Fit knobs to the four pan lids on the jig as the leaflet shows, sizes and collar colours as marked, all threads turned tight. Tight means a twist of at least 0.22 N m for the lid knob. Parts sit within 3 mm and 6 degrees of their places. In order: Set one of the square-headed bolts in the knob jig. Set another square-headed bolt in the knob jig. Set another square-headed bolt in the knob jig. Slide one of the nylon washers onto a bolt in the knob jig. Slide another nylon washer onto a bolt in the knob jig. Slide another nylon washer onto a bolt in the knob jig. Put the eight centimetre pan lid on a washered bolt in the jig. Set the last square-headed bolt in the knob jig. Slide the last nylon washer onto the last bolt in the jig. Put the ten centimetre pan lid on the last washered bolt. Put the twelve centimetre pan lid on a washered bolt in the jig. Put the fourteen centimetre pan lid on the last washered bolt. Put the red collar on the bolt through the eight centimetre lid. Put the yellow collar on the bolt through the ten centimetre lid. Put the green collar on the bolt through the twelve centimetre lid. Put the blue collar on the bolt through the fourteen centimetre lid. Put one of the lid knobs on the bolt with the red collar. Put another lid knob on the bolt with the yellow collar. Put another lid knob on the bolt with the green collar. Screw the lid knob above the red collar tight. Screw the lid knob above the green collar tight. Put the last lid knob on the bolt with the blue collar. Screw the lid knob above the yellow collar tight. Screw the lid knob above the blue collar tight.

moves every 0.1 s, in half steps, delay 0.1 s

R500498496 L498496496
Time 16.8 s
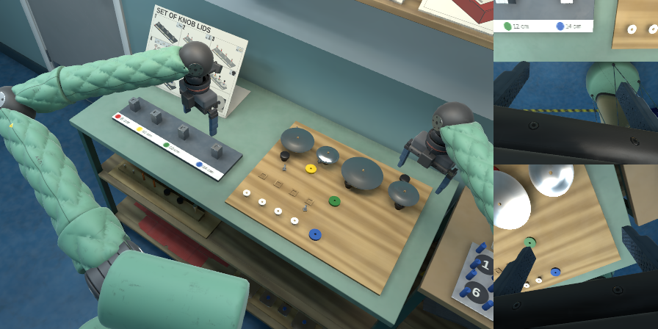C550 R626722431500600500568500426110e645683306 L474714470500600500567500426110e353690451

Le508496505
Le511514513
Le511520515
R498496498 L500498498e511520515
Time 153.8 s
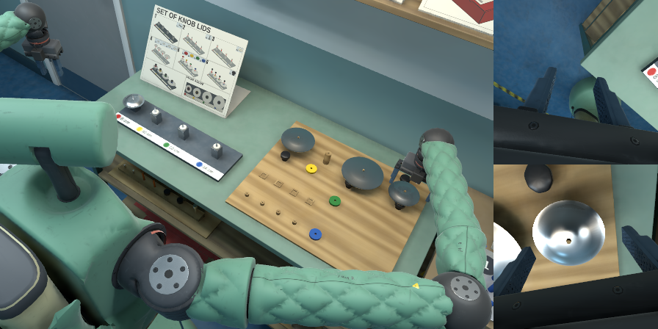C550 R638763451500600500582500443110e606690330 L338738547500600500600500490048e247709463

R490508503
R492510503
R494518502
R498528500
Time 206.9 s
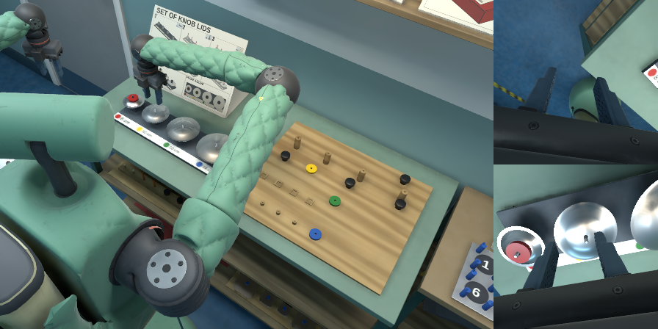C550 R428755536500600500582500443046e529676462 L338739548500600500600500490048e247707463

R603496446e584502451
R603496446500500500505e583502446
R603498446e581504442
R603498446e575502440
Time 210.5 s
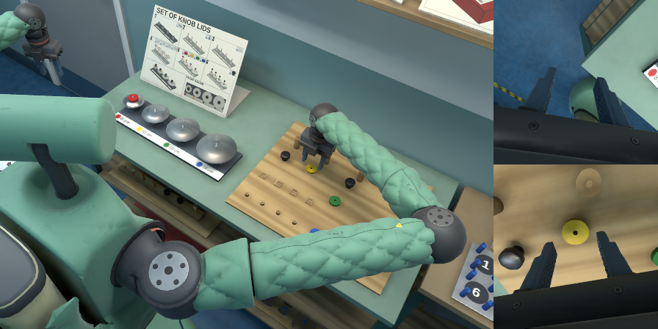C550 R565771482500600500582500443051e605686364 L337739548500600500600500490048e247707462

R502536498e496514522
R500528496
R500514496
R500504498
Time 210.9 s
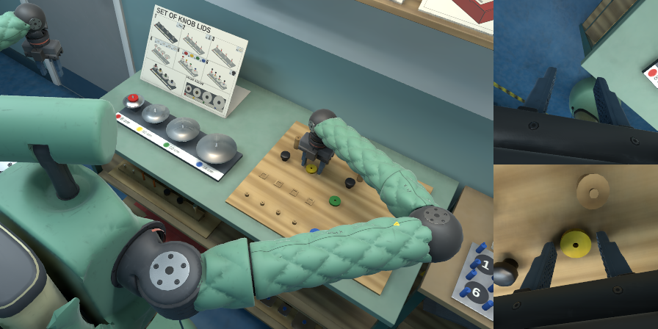C550 R566778482500600500582500443051e605688366 L337739548500600500600500490048e247707463

R500500498
hold
R500498498500500500460
R500498498500500500460
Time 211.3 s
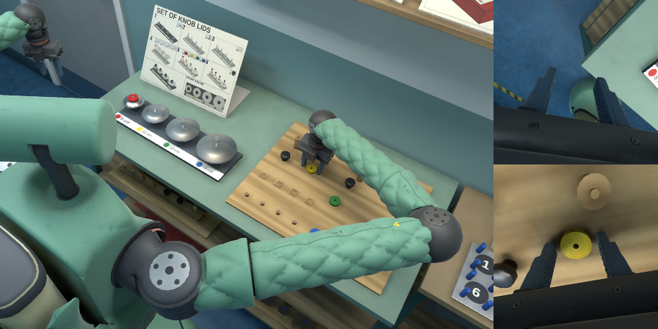C550 R566778482500600500582500443051e605689366 L337739548500600500600500490048e247707463

R500498498500500500460
R500496498500500500490
R500496498500500500490
R500498498500500500490
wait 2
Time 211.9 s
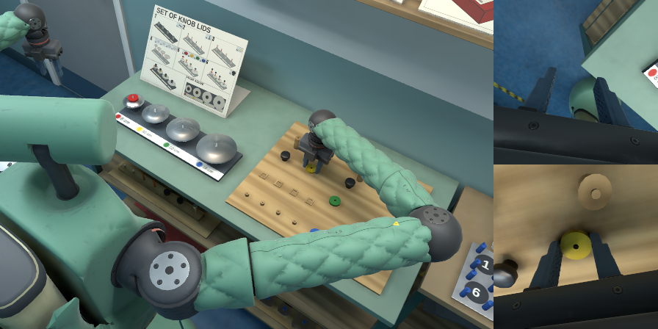C550 R566778482500600500582500443037e604689366 L337739548500600500600500490048e247707463

hold
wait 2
R500484496
R500472496
R498460498
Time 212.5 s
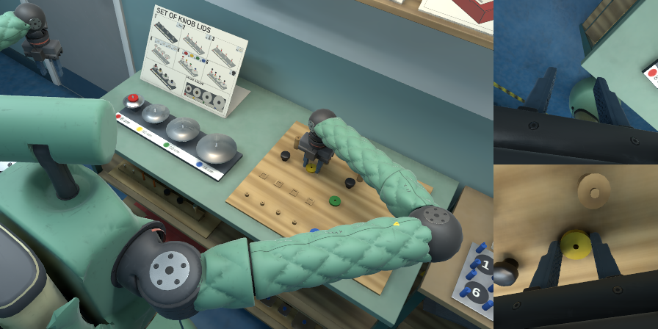C550 R566776482500600500582500443037e604688366 L337739548500600500600500490048e247707463

R496454498
R488438501e495472512
R476426504
R455418508
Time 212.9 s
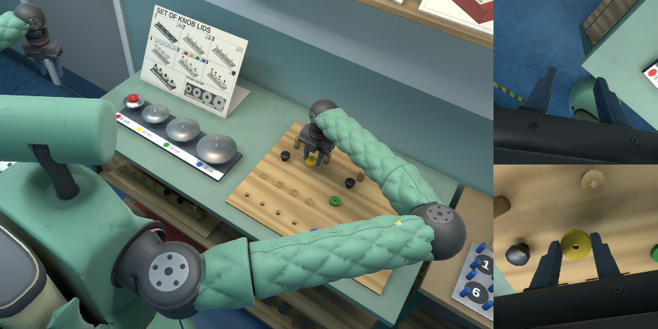C550 R564765483500600500582500443037e604685365 L337738548500600500600500490048e247707463

R435426513
R418442518e484470555
R408456523e481470565
R402470524e478478572
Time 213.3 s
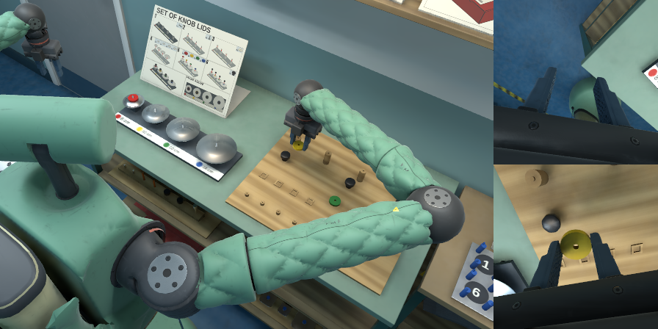C550 R549751486500600500582500443037e602677371 L337739548500600500600500490048e247707462

R400482522e476486574
R398490524e471490582
R400492524e469492582
R398496526e465494585
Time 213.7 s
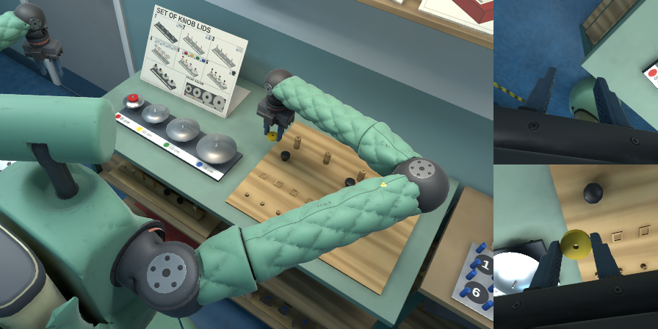C550 R527748492500600500582500443037e597673386 L337739548500600500600500490048e247707463

R400498526e461496587
R397498530e454496593
R399496532e450496592
R399498534e446500592
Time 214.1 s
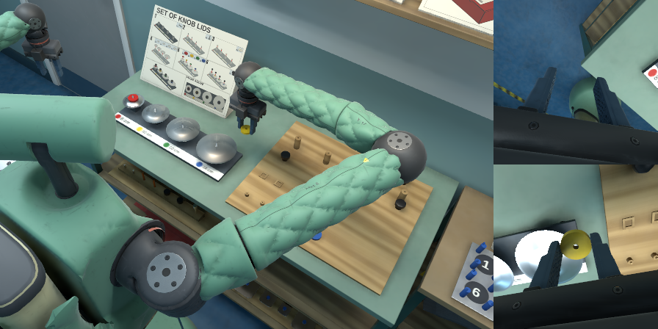C550 R505748498500600500582500443037e589670403 L337739548500600500600500490048e247707463

R401498536e443498590
R405498539
R402496540
R402498540
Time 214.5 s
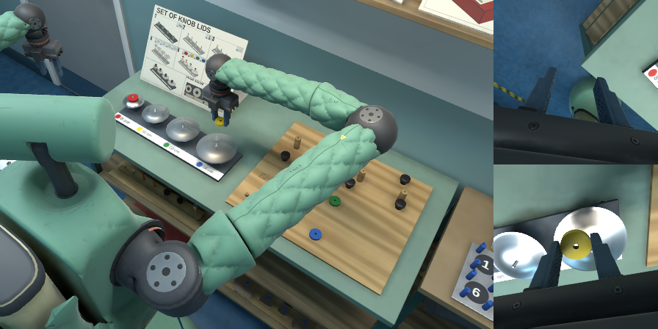C550 R484748507500600499582500443037e577669421 L337739548500600500600500490048e247707463

R405498539e427504582
R404496541e424498578
R404496541
R404498541
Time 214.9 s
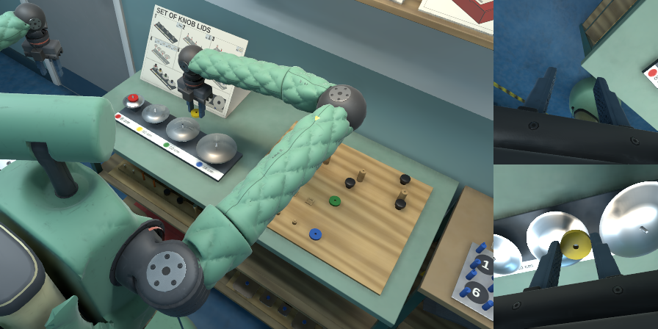C550 R463748516500600499582500443037e563668438 L337739548500600500600500490048e247707463

R404498541
R404500541e410512569
R406502541e411512563
R413504537e413514557
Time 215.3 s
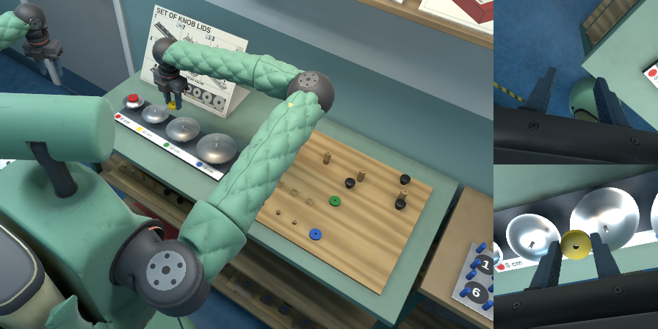C550 R442749525500600499582500443037e546670451 L337739548500600500600500490048e247707463

R423508532
R444512524
R461518515
R481520507
